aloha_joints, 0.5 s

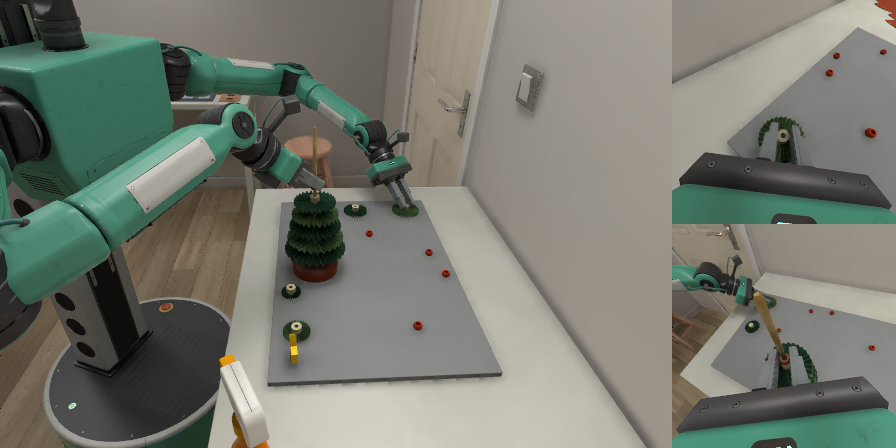R joints 86 39 -79 119 -112 54 31, 571 -2 222, 44 63 -64, 82 -57 0, 16. L joints 66 61 -79 96 -103 31 0, 711 306 37, 63 -44 -64, -57 -82 0, 18. Torso joints 544. Base. Camera 829 -668 591, -25 80 -55, 95 32 2
[1.157, 1.059, -1.382, 1.672, -1.796, 0.545, 0.005, 0.16, 1.500, 0.688, -1.374, 2.084, -1.950, 0.944, 0.533, 0.15, 0.544, 0.000, 0.000, 0.000]

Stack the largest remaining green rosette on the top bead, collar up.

[1.161, 1.061, -1.380, 1.676, -1.794, 0.551, 0.006, 0.16, 1.471, 0.690, -1.384, 2.086, -1.984, 0.930, 0.536, 0.28, 0.544, 0.000, 0.000, 0.000]
